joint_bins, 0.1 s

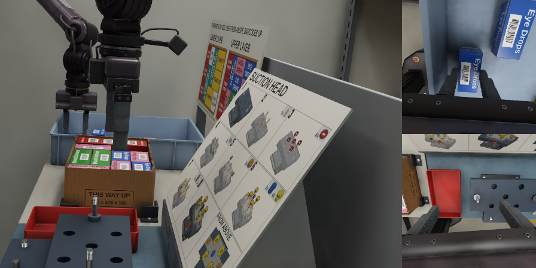R joints 110 73 -118 113 -79 2 129, 408 -347 220, 0 0 -100, 0 -100 0, 110. L joints 84 68 -122 105 -54 -12 28, 377 347 53, 0 1 -100, 99 -10 0, 38. Torso joints 829. Base. Camera 312 -1156 409, 27 94 -22, 96 -26 9

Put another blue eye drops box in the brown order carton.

128 128 128 128 128 128 128 255 130 130 129 130 125 128 129 75 128 128 128 128
